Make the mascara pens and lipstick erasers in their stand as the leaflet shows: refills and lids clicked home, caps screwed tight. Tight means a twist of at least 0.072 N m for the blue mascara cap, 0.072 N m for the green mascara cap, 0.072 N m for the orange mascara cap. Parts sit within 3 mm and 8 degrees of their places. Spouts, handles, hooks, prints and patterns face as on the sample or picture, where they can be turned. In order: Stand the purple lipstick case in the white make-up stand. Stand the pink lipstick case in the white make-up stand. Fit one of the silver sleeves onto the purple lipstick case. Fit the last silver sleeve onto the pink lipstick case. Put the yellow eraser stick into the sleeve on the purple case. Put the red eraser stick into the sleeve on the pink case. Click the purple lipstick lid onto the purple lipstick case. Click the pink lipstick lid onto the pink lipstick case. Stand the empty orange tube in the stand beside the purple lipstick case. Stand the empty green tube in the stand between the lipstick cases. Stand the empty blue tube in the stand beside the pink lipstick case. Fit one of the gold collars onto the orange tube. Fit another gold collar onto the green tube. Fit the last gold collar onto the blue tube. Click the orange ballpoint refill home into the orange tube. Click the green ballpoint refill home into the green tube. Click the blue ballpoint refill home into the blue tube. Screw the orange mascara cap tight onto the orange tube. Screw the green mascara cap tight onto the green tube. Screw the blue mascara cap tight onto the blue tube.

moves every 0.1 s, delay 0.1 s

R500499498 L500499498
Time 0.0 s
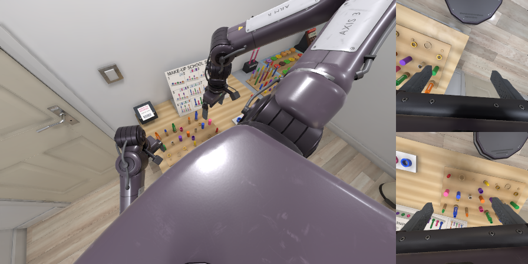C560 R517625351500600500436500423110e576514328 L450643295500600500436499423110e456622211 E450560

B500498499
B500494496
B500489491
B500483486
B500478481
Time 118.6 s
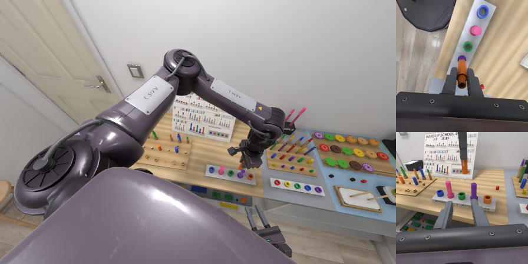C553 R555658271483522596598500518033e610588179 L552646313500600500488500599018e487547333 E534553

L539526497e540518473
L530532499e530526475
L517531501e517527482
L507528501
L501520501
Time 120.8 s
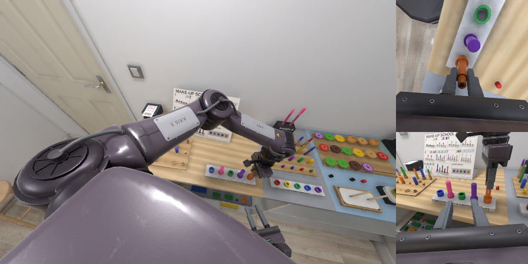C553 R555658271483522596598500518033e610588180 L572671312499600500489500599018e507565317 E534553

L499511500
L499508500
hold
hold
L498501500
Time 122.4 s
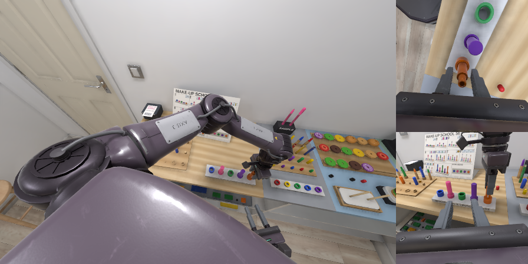C553 R555658271483522596598500518033e610588180 L572674312500600500490500599033e508568316 E534553

L497468500e496480509
L490473503e492481512
L482482507e483488516
L469489513e474490522
L458493518e465491526
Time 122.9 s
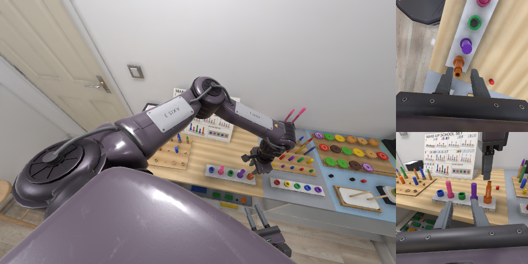C553 R555658272483522596598500518033e610588180 L567662315500600500490500599033e502559323 E534553

L453495521e461491525
L451496521e458491523
L451497522e457490519
L450498521
L452497522
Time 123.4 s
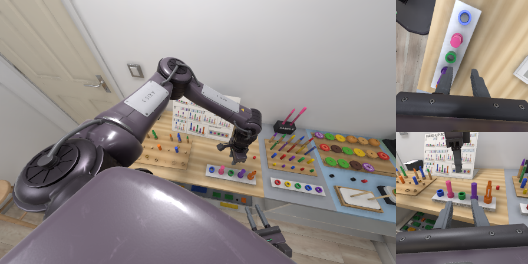C553 R555657271483522596598500518033e610588179 L541659326500600500490500599033e480554336 E534553

L450500521500500500500
L451498522e455492506
L451499522e456492503
L451499522e455494500
L451499522
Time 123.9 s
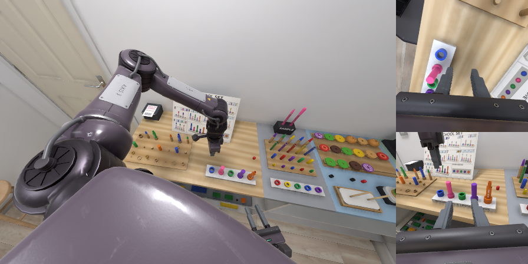C553 R555658271483522596598500518033e610588179 L515659338500600500490500599033e455550340 E534553

L451500522e453504494
L451500522e455506490
L451500521e458502488
L452500521e459504486
L452500522
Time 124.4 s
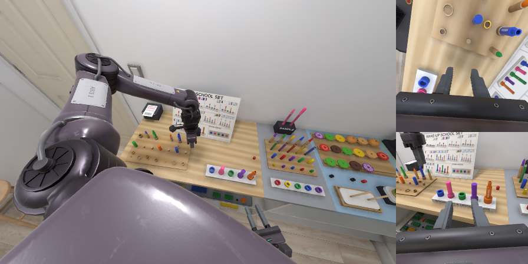C553 R555657271483522596598500518033e611587179 L488659350500600500490500599033e429550335 E534553

L452500522
L452500522
L452500521
L452501521
L452501521
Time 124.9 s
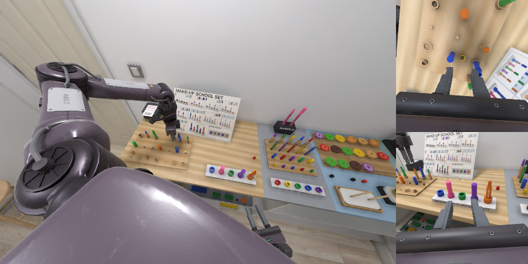C553 R555657271483522596598500518033e611587179 L461659362500600500490500599033e411552326 E534553

L452502521
L453502521
L456503520
L460504518501499499500
L468506514
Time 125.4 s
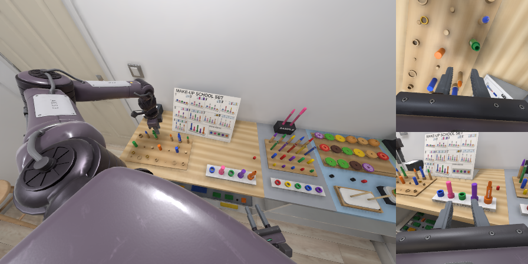C553 R556657271483522596598500518033e611587179 L436661374500600500490500599033e404553320 E534553

L476506510
L486506505
L493505502500500501500
L498502500
L500500499
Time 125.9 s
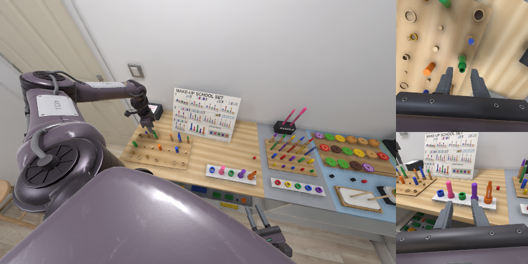C553 R556657271483522596598500518033e611587179 L426664379500600500489500599033e404554320 E534553

hold
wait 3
L501499498
L503499497
hold
hold
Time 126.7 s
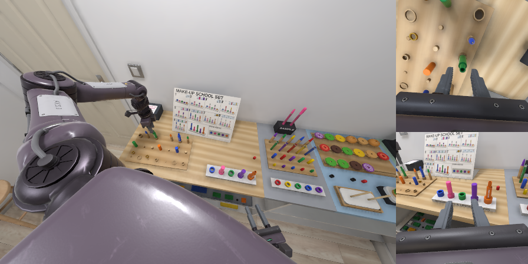C553 R556657271483522596598500518033e611587179 L427665378500600500489500599033e405554320 E534553

hold
L500503499
L500508499
L500514499
L501519499
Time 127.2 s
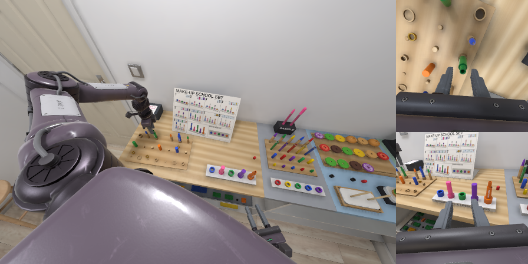C553 R556657271483522596598500518033e611587179 L427667378500600500489500599033e405554321 E534553

L501521499
L500519499
L500513499
L500507499
hold
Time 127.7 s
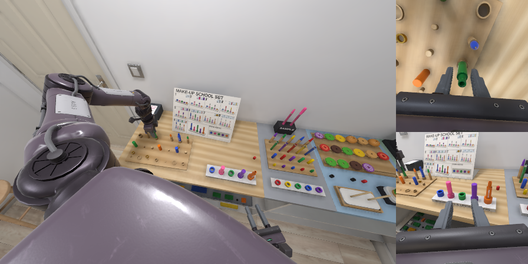C553 R556657271483522596598500518033e611587179 L427677378500600500489500599033e410558324 E534553

hold
L500499499500500500467
hold
hold
hold
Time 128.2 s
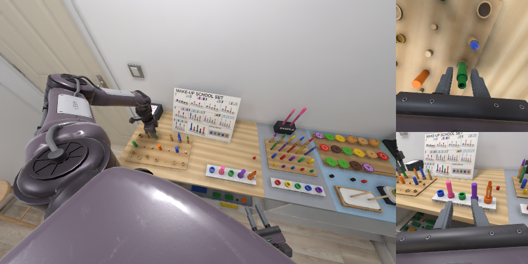C553 R556657271483522596598500518033e611587179 L427678379500600500489500599033e410558325 E534553

hold
hold
hold
hold
L500495498
L501490498
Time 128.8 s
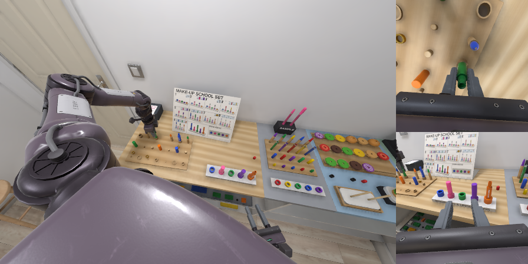C553 R556657271483522596598500518033e611587179 L427678378500600500489500599018e410558325 E534553

L501483499
L501477499
L505469499
L512463499
L527464499500501500500
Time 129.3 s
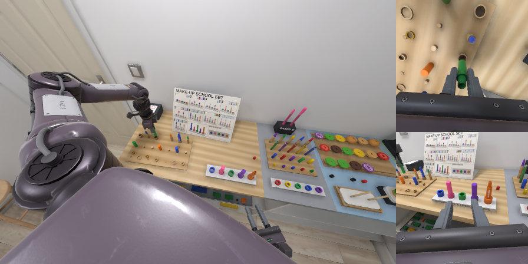C553 R556657271483522596598500518033e611587179 L429666378500600500489500599018e406555321 E534553

L540470497
L549478494
L553486491
L554492487
L553495484
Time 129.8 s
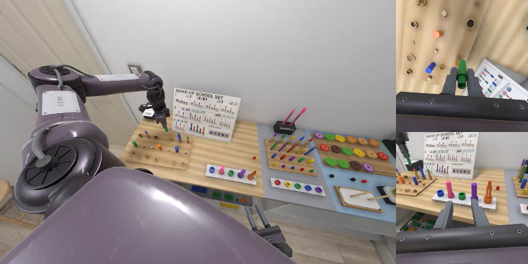C553 R556657271483522596598500518033e611587179 L452653376500600500490500600018e409553324 E534553

L553497482e525499517
L552499480500501500500e528498517
L551501479e529499515
L551503477
L550503475
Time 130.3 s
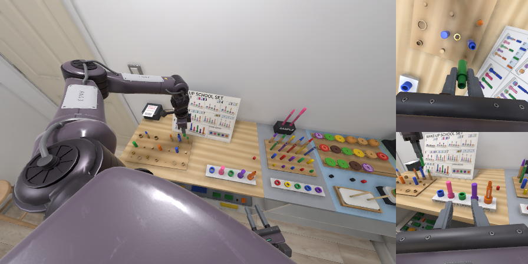C553 R555658271483522596598500518033e611588179 L481654367500600500491500600018e422553332 E534553

L548503474
L548503472
L547504471e538506509
L545505470e539505507
L545506468500501500500e542506505
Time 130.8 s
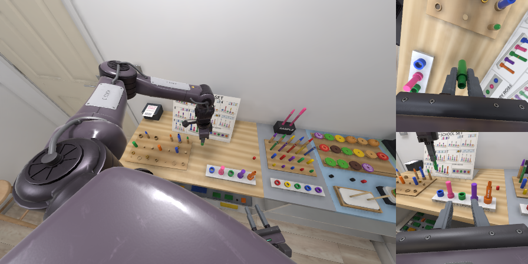C553 R555658271483522596598500518033e611588179 L508656352500600500491500600018e440556338 E534553

L543506467
L542506465
L540506463
L538508462
L535508463e541511491
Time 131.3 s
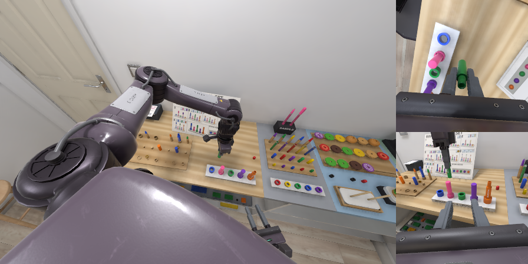C553 R555657271483522596598500518033e610587179 L529659336499600500492500600018e462561339 E534553

L530509465e536508490
L522510470
L515510476500501499500
L508508485
L502507492
